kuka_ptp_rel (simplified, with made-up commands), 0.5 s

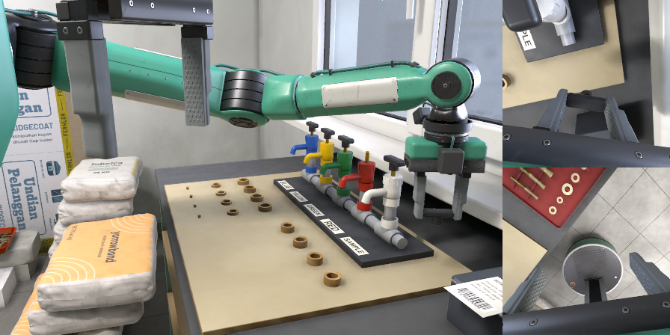R joints 107 23 -89 95 -73 96 -106, 557 -39 344, 0 0 -100, 0 -100 0, 110. L joints 71 35 -55 52 62 -98 117, 763 419 130, 0 1 -100, 96 28 0, 49. Torso joints 636. Base. Camera 760 -305 403, -40 87 -28, 91 41 -2

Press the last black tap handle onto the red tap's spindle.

L: PTP_REL {A1 4.09, A2 11.46, A3 0.45, A4 12.12, A5 6.78, A6 -8.79, A7 -34.10}
L: GRIP(38.8)
